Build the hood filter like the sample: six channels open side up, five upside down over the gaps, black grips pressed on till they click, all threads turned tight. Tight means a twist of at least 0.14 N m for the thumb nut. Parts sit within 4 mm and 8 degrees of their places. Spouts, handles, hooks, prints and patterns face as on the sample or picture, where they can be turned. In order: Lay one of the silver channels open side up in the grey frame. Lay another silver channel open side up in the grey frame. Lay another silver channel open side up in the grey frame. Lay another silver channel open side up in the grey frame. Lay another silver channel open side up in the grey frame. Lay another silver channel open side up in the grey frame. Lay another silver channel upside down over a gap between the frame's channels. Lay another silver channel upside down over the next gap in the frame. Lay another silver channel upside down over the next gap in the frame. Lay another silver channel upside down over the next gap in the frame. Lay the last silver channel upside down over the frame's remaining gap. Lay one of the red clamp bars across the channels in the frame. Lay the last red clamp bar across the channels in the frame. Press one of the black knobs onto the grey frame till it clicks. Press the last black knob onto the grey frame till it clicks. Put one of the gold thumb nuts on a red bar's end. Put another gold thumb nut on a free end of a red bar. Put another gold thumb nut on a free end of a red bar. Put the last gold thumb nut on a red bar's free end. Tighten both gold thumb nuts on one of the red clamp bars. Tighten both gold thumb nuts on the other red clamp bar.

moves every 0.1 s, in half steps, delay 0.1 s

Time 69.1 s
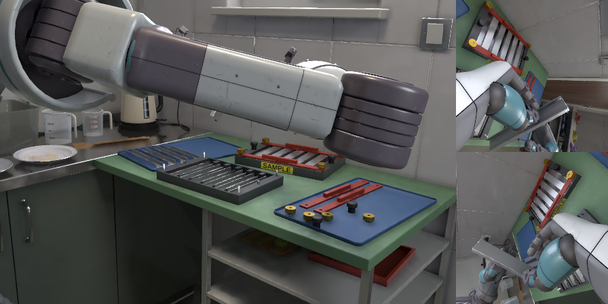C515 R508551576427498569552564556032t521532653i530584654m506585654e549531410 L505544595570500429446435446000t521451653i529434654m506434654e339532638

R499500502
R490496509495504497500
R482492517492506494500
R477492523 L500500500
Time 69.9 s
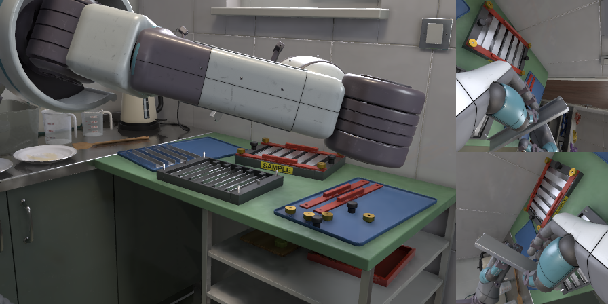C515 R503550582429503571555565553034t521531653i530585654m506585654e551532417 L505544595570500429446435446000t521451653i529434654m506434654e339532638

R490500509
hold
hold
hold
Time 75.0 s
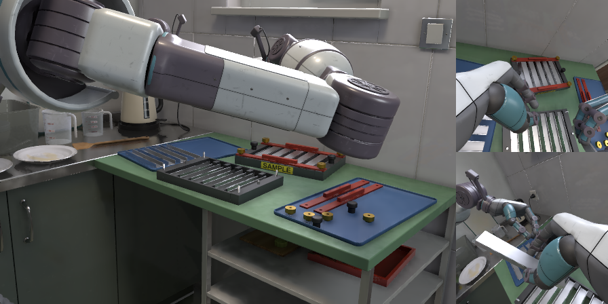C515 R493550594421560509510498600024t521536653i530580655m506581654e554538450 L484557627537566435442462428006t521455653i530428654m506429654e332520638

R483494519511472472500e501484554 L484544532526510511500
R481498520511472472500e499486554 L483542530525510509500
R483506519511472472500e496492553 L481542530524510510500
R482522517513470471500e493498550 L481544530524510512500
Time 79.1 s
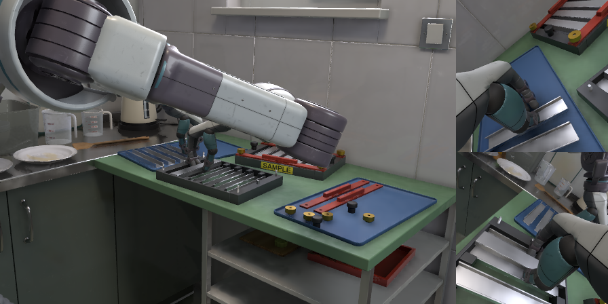C515 R479609608492600503423492563025t521536653i530580655m506581654e542554486 L466612657494600496426493433006t521455653i530429654m506429654e337529638

Lt500496500i500505500m500505500
Ri500502500m500501500 Lt500501500i500501500m500501500
Rt500499500m500502500 Lt501495498i500503498m500502498
Rt500498500i500502500m500503500 Lt501488496i499507497m500504498
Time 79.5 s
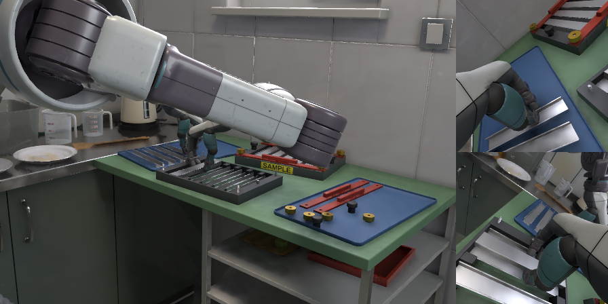C515 R479609608492600503423492563027t521534653i530581655m506581654e542554486 L466612657494600496426493433000t521453653i530433655m506433655e337529638

Rm500504500 Lt502483494i499510496m500505497
Rt500497500
Rm500504501 Lm501505497
R498498501t500496500m500504501 L501498502
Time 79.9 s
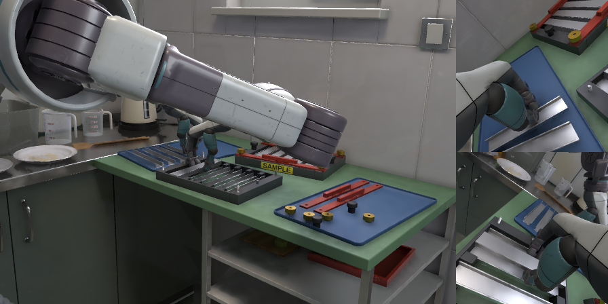C515 R479609608492600503423492563028t521534652i530583655m506582653e542554487 L466612657494600496426493433000t521451652i529434654m505434654e337529638

R498482501m500505501 L501486502
R500460500t500496500e509476504 L500468500
R502430499501502502500t500499501i500502500m500501501e513464503 L499450498e492476502
R505412496497506505500m500499500e516460498 L499438498e492472502
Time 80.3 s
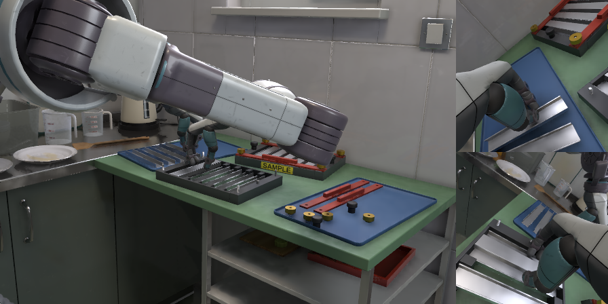C515 R479606608492600503423492563034t521531652i530583655m506587654e543552487 L466609657494600496426493433000t521451652i529434654m506434654e337528638

R512404492494514514500m500498500e516464489 L503428495495498497500e492472502
R517404487490520524500e517470479 L505428488491496496500e492476502
R521406486487524529500e517474472 L510426483486494494500e494476502
R520406484485526529500e517476470 L514424477481492493500
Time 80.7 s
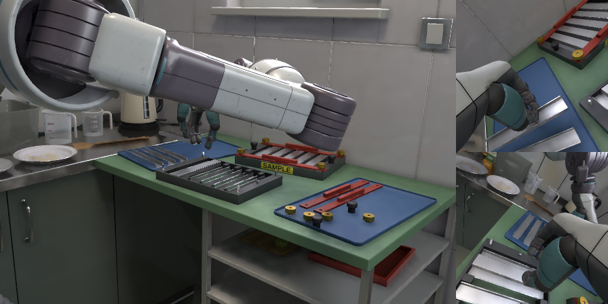C515 R480588607484599500429489570035t521531653i530585655m506586654e546545484 L467596656496600493427493432000t521451652i529434654m506434654e335522638

R520406484485528529500e516476468 L517424472476490490500
R520406484487528529500e517476464 L519426470474490489500
R522406483487526529500e516474467 L518426468471488487500
R522410481487526529500e515476465 L520426467471488487500
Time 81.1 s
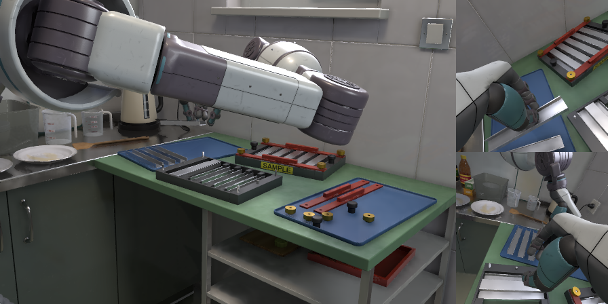C515 R484568603464593496447484583034t521531653i530585655m506585654e550539478 L470581650504598479430487429000t521451652i529434654m506434654e334518639

R522420483487526529500 L520426467472488489500
R520440482485526529500 L520428467472488489500
R520468482485526529500 L518426468471488487500
R520492482487528529500 L517428466471488487500
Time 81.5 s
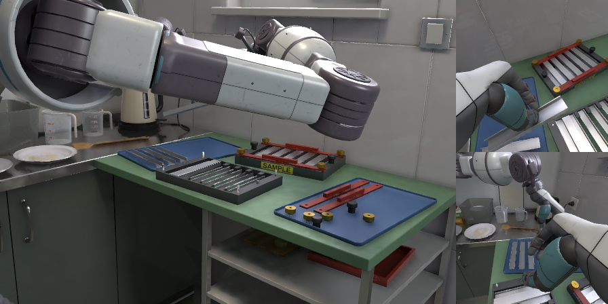C515 R487552600446584495466484593034t521531653i530585655m506585654e552536471 L475565642514591461435479427000t521451652i529434654m506434654e334516639

R520504482487528529500 L517430466473488487500
R521504480487528529500 L519434465474488489500e498488501
R519504480487526529500 L519440465472488489500e498488501
R519506480487526529500 L519448465471488487500
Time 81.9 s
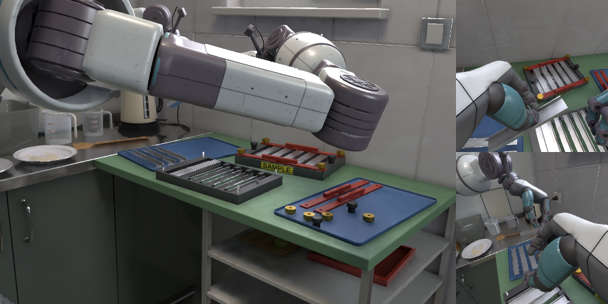C515 R491550596430572500488488599034t521531653i530585655m506585654e553538461 L479551635526581447440471426000t521451652i529434654m506434654e333514639

R519506480487526529500e502504448 L519470465471488487500
R519504480487526529500 L519488465471488487500
R519506480487528529500 L519502465471488487500
R519506478487528529500 L517506466473488487500
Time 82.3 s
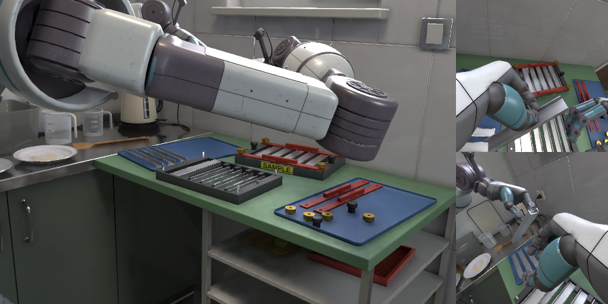C515 R494550592417555509510498600034t521531653i530585655m506585654e554540447 L484543626539565434443461428000t521451652i529434654m506434654e333516638

R517504479487526529500 L517504464473488487500
R517504479487526529500 L519504464473488487500
R517506479487526529500 L519504464471488487500
R517506479487528529500 L519508464471488487500
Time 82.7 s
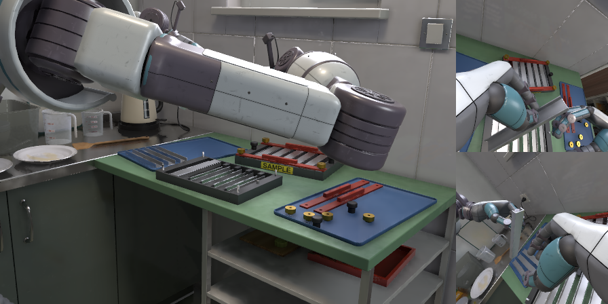C515 R497550589411541519525510596034t521531653i530585655m506585654e553540439 L488543620549550429445454430000t521451652i529434654m506434654e332519638

R515506479487526527500e499480451 L519506464471488487500e495514497
R514504477487526527500 L519506464473488487500
R516502477487526529500 L519504464474488489500
R514504477487528529500 L518508462474488489500
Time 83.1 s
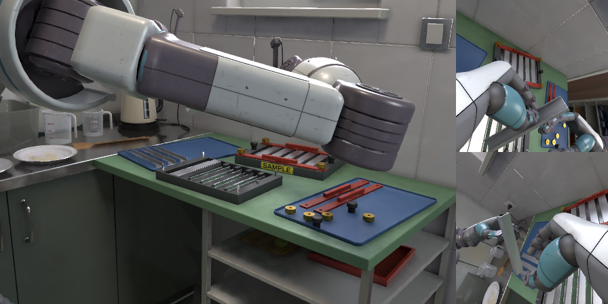C515 R500551585409526533539525589034t521531653i530585655m506585654e553537429 L492543612559531425447446435000t521451652i529434654m506434654e331522637

R515504479487528529500 L521504463471488487500
R515504479487526527500 L520506461473488487500
R512504478485526529500 L523504462476490490500
R512502478487526529500 L525504462481492491500
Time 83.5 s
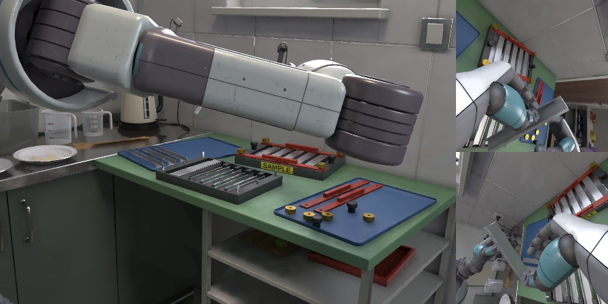C515 R504551581413512548549541577034t521531653i530585655m506585654e552532420 L497544605567512427447439442000t521451652i529434654m506434654e332527637

R514502477487526529500 L525502464486494494500t501485495m500505498e524512504
R513502480487526527500 L524504468491496496500
R510502483488522522500 L524500473
R507502488490516517500e498482484 L517502481
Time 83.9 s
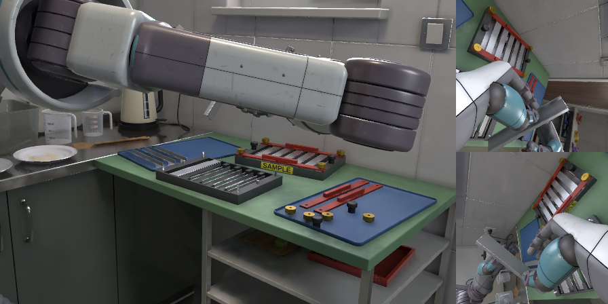C515 R507551578422501563552558563034t521531653i530585655m506585654e551526413 L502544598570501429446435446000t521451652i529434654m506433654e336530638

R505502495494510510500e499490490 L512500490
L503500497
hold
hold
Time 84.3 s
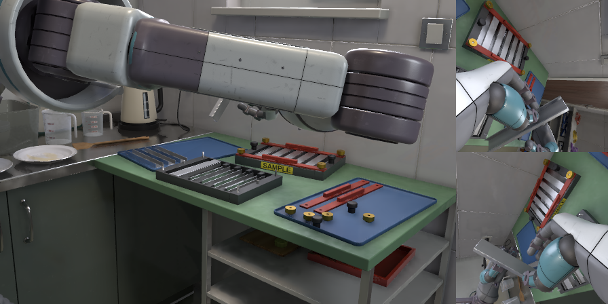C515 R508551576428498569552564556034t521531653i530585655m506585654e551523411 L505544595570501429446435446000t521451652i529434654m506433654e339531638

hold
R490498509
R482498517498500501500
R475500522498502501500
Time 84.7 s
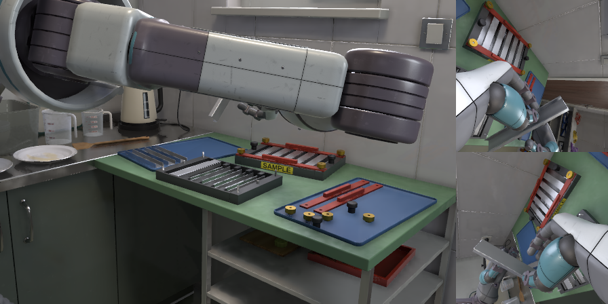C515 R508551577428498569552564556034t521531653i530585655m506585654e551523412 L504544595570501429446435446000t521451652i529434654m506433654e339531638

R479500520
R480500516498502501500
R485498514
R489498511
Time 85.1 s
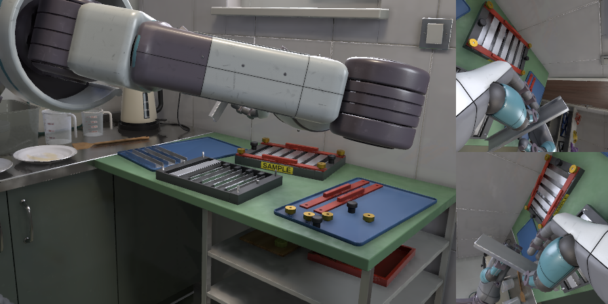C515 R503551581428499570552565555034t521531653i530585655m506585654e552527417 L504544595570501429446435446000t521451652i529434654m506433654e339531638

R492500508
R495500504499502498500
hold
R500500500500500500500
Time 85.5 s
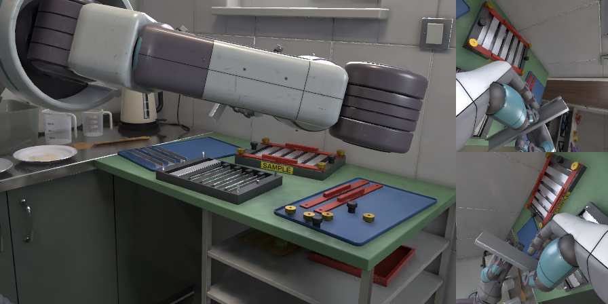C515 R501551583429499570553565554034t521531653i530585655m506585654e552528419 L504544595570501429446435446000t521451652i529434654m506433654e339531638

hold
hold
hold
Rt501504500i500496500m500497500
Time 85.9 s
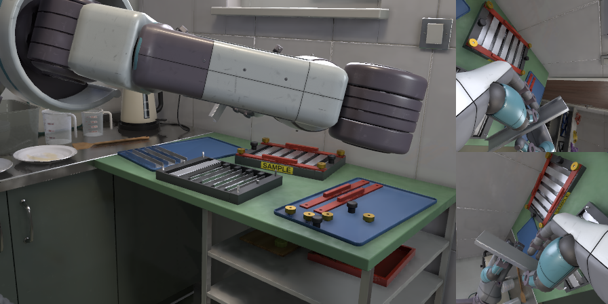C515 R501551583429499570553565554034t521531653i530585655m506585654e552529419 L504544595570501429446435446000t521451652i529434654m506433654e339531638

Rt501505500i500495500m500495500
Ri500495500
Rt500501500i500499500m499500500
Rt500505499i500498499m500500499
Rt501509498i500496498m500499499
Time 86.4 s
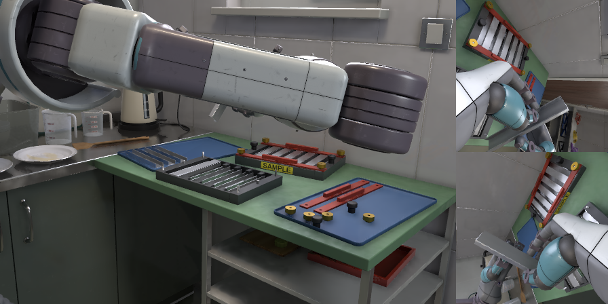C515 R501551583429499570553565554027t521534653i530581655m506581655e552529419 L504544595570501429446435446000t521451652i529434654m506433654e339531638

Rt501510497i500495498
Rt501510498i500494499m500497500
Rt501509498m500496499
R500500500
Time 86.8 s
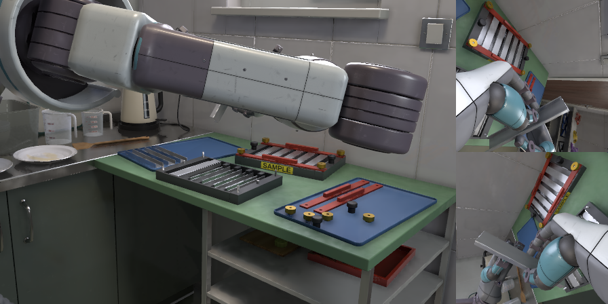C515 R501551583429499570553565554025t521536653i530581654m506582654e552529419 L504544595570501429446435446000t521451652i529434654m506433654e339531638

Rm500497499
Lt500489496i500507497m500504498
Lt500496499i500502499m500502499
Lt500501500i500499500m500499500
hold
Lt500501500i500499500m500499500
Lt500501500i500499500m500499500
Lt500502500i500498500m500498500
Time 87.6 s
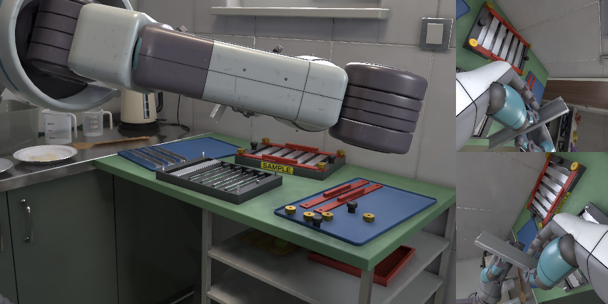C515 R501551583429499570553565554025t521536653i530580654m506581654e552529419 L504544595570501429446435446001t521453653i530432654m506431655e339531638

hold
R501500498 Lt500501500i500499500
R509500489 L493500506i500499500m500498500
R518500483 L487500514t501501500i500499500
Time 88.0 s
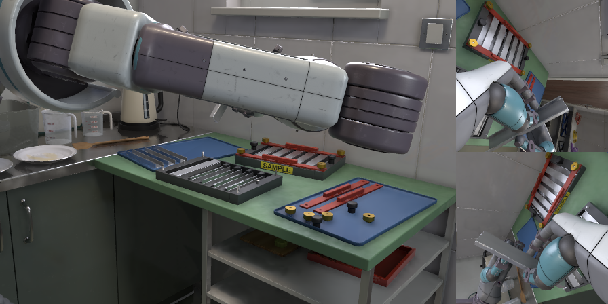C515 R501551582429499570553565554025t521536653i530580655m506581654e552528419 L504544595570501429446435446004t521454653i530430654m506430655e339531638

R520498482502494493500e499470482 L481500520502500499500
R517498487506490486500e501466489 L479498522506502500500
R508498500511484480500e505470503 L476498527509504504500
R499500511514478475500e507486517 L475498530512506507500i500499501
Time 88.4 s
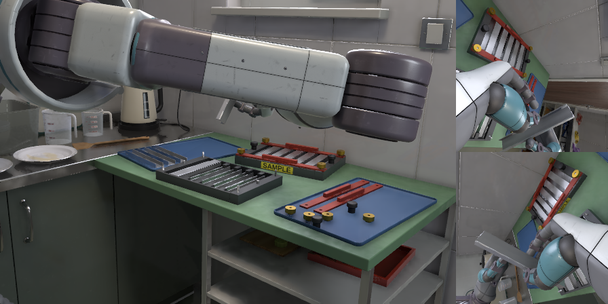C515 R505551579426502567554561558025t521536653i530580655m506581654e552524415 L501544599570503429446436445006t521455653i530429654m506428655e335530637

R495496518515474471500 L475498530517508510500
R492498517515474471500 L476496532522510511500
R492496517517474470500 L476494532525512509500
R492498515517476470500 L478494531525512509500
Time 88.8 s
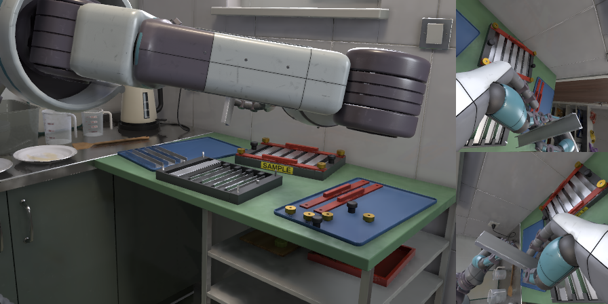C515 R503550582416510554553544573025t521536653i530580655m506581654e553523419 L495544605565516426447440440006t522455653i530428655m506428655e331526637

R492496515517476470500 L478494531524512510500e490476501
R492496517515476471500 L478494531524512510500e496474501
R490498517515474471500 L475496530524512512500
R492498517517474470500 L475498530526512511500
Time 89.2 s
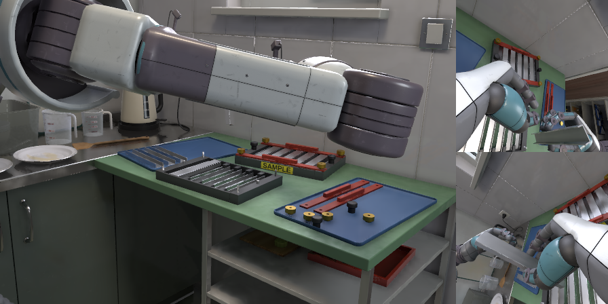C515 R502550584412523541546525585025t521536653i530580655m506581654e553531425 L490543611557533425445447435006t522455653i530428655m506428655e329521637

R490496515517474470500 L477508529526512511500
R490494515515476471500 L477520529524510510500
R490496517515476473500 L477530529524510510500
R490496517515476473500 L477534529524512510500
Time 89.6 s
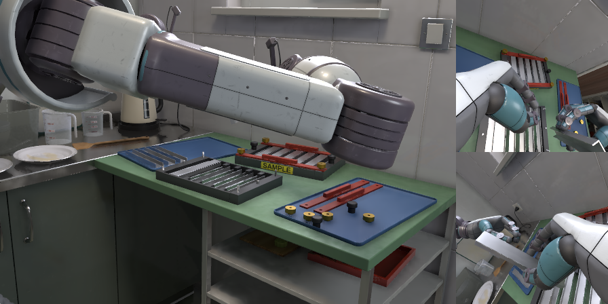C515 R500550587412537529533507594025t521536653i530580655m506581654e553537432 L485546617548549428444454431006t522455653i530428655m506428655e328519637

R490496515517474470500e501510541 L477540529524512512500
R490496515517474470500 L477542529524512512500
R488496516515476471500 L477542529525510509500
R488496516515476471500 L476544527525510509500
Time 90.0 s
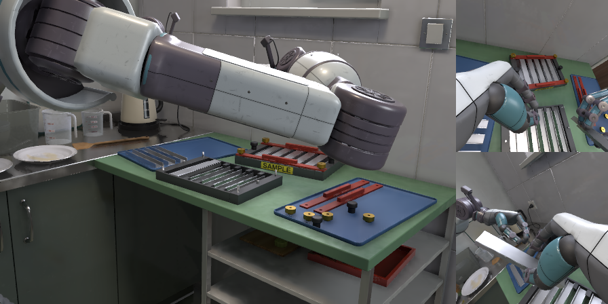C515 R498550590416552518515490598025t521536653i530580655m506581654e553540440 L480555624538564434441461429006t522455653i530428655m506428655e327518637

R488494516515476471500 L476544527525512509500
R487496514515474471500 L476544527524512512500
R487502514515474471500 L478544527524510512500e498494501
R487510514515474473500e499500542 L478544527524510512500
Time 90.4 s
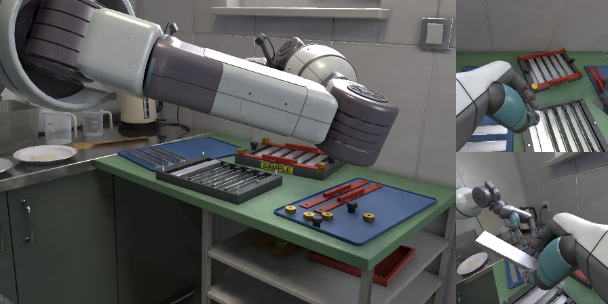C515 R496550592426566511495479598025t521536653i530580655m506581654e553541449 L474564630528577443438469428006t522455653i530428655m506428655e327519636

R489530513515476473500 L476542527525512509500
R487548514515476471500 L476542527525512509500
R485562514515476471500 L476546527524510510500
R485564514515476471500 L478544527524510512500
